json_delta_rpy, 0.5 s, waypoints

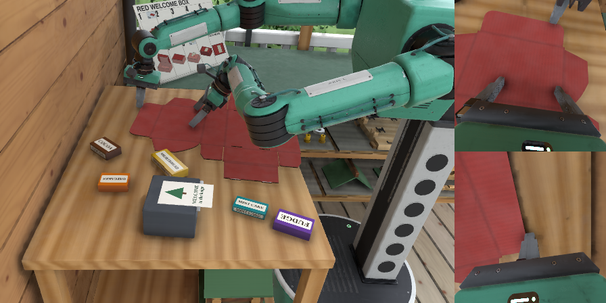R 819 -132 18, 13 0 -99, 99 -5 13, 0. L 626 -84 18, 59 -3 -81, -5 -100 0, 110. Base. Camera 571 1011 605, -5 -83 -55, -100 0 8

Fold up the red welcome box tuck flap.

{"right": {"position": {"x": -4.9, "y": 0.1, "z": 7.7}, "rotation": {"roll": 0.0, "pitch": 0.9, "yaw": 0.1}}, "left": {"position": {"x": 0.9, "y": 1.0, "z": -12.5}, "rotation": {"roll": 0.5, "pitch": 0.8, "yaw": 0.6}}, "base": {"forward": -0.1, "left": 0.0, "turn_left": 0.0}}
